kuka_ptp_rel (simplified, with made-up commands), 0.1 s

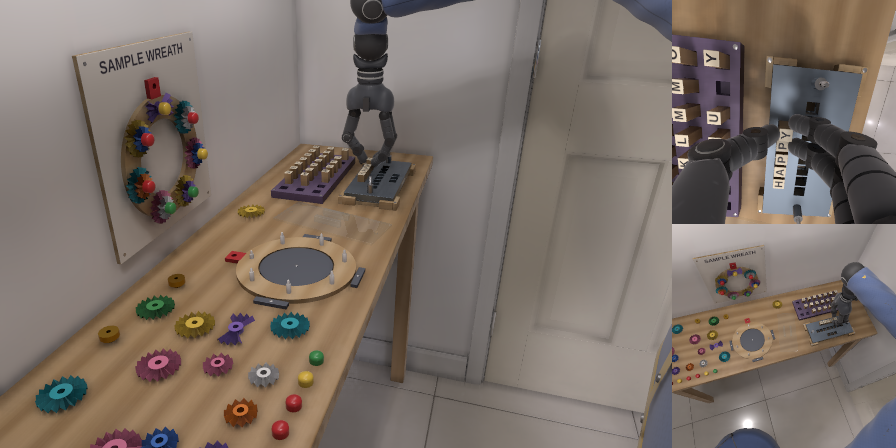R joints 120 47 -132 85 -74 21 -76, 835 -504 60, -1 -2 -100, -94 -33 2, 9, tips 0 -16 177, 15 15 178, -15 16 178. Torso joints 509. Base. Camera 217 541 478, 51 -74 -45, -82 -57 0

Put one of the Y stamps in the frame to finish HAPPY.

GRIP(13.9)
SET_thumb({thumb_x 0.0, thumb_y -1.4, thumb_z -0.1})
SET_index({index_x 0.0, index_y 1.4, index_z -0.1})
SET_middle({middle_x 0.0, middle_y 1.4, middle_z 0.0})
SET_base({forward 0.0, left 0.0, turn_left 0.04})
